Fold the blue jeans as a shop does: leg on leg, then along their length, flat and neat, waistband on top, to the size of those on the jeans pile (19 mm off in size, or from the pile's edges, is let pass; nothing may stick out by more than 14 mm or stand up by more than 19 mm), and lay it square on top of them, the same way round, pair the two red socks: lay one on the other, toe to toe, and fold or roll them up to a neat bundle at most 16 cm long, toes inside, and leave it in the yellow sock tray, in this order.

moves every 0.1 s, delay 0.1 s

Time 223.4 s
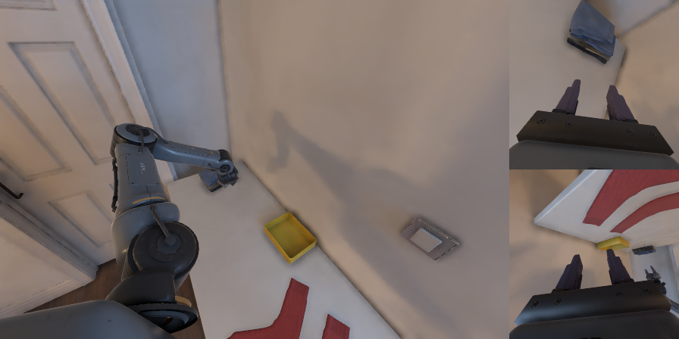C539 R580675248500558581400505497046e551607126 L466655426488573567564454561050e417560357 E580538

R501499502499494498500 L512503462487508499500e489496492
R500499503499493498497 L511503463487508499500e491497493
R501500502499493498500 L512503463487508498500
R500500502500493498500 L510503463487508498500
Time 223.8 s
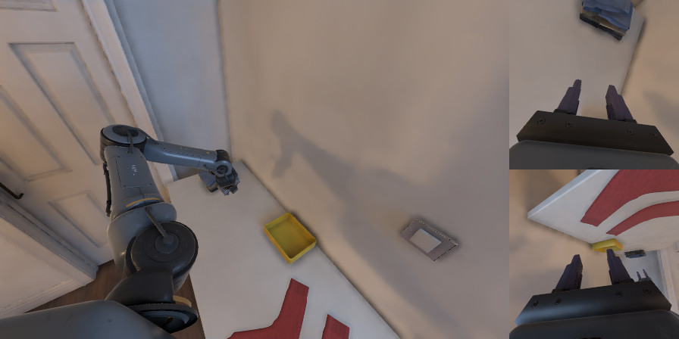C539 R580676249494559581401509486046e553606129 L471657409497585553571464561047e412559354 E580538

R500500502500494498500 L510503464487508499500
R500500502499494498500 L510503464487508499500
R501500502499493498500 L510504464487508499500e496500497
R501499502499493498500 L510504464488508499497e496504498
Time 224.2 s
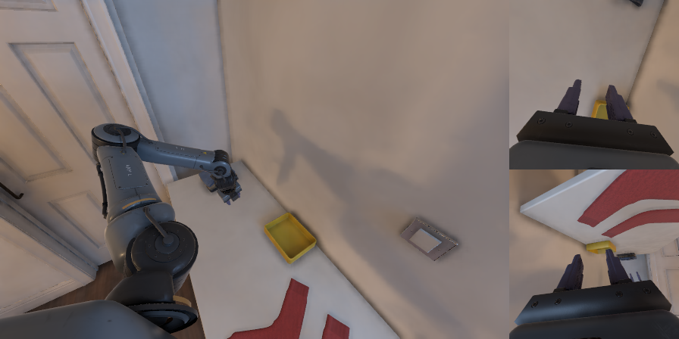C539 R580676249488560579404512476043e555605132 L475658393505593536578474557047e410558352 E580538

R500500502499494498500 L510504465488508498500
R501500502500494497500 L509504465487508498500
R500500502500493497500 L508504465487508499500
R501500502499493498500 L509505465488508499500
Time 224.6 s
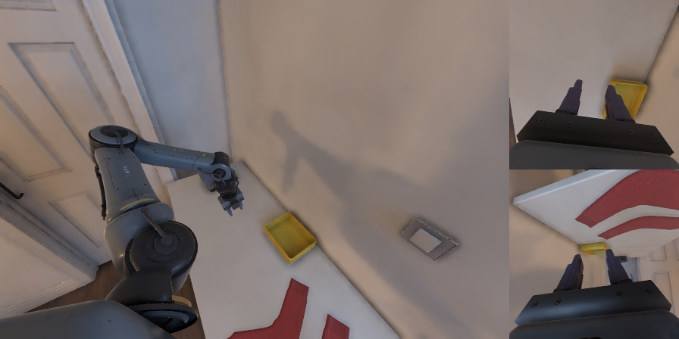C539 R580676250482561577407516467043e558603135 L480660377510598516584483551044e409558351 E580538

R501500502499494498500 L509506465488508499500
R500499502499494498500 L508506465488508499500e501506503
R500500502499493498500 L507505465488507499500
R501500502500493498500 L507505465488507499500
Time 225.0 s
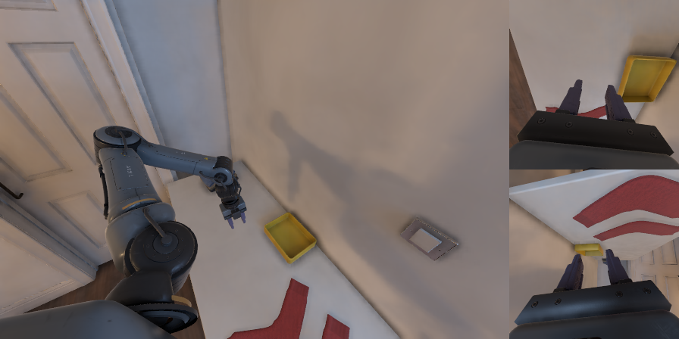C539 R581675251476563574411518457043e560600139 L483662361512599497590490543044e410559352 E580538

R501499503500493498500 L507506466488508498500
R500501501499494498497 L507507466487508498497
R500500502499494497500 L507507466487508499500
R501499502499493497500 L507507466488508499500e509510509
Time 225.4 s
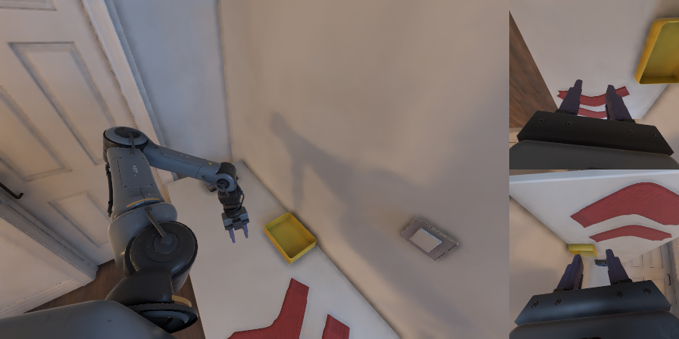C539 R581676252471564571417520448043e562598143 L487665345513596477594495533044e413561355 E580538

R501500502499493498500 L506507467488508499500
R500501502499494498500 L506507467488508499500
R500500503500494498500 L505507467488507499500
R501499502500493498500 L505507467488507499500
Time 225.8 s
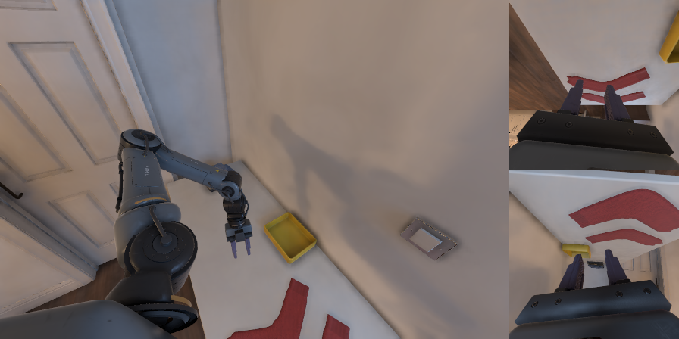C539 R581675253466566567424523440040e564596148 L489668330510590458598499522041e418565359 E580538

R500500501499493498500 L505508467488508498500
R501500502499494498500 L505507470489507498500
L502504482493504500500
R499500500500499499500
